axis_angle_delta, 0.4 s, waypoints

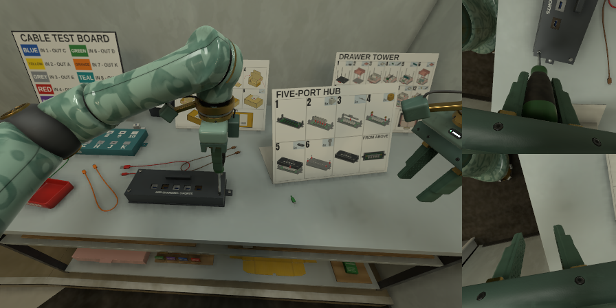R 377 -314 229, 0 0 -100, 100 -1 0, 39. L 462 46 189, 1 0 -100, 100 0 1, 29. Base. Camera 172 3 475, 74 4 -68, 5 -100 0

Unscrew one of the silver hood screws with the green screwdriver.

right position: 0.0 0.0 0.0; rotation: 0.95 0.30 0.02 0.5
left position: 0.0 0.2 -0.1; rotation: -0.01 0.00 1.00 55.2; gripper: 1.9
base: 0.0 0.0 0.0
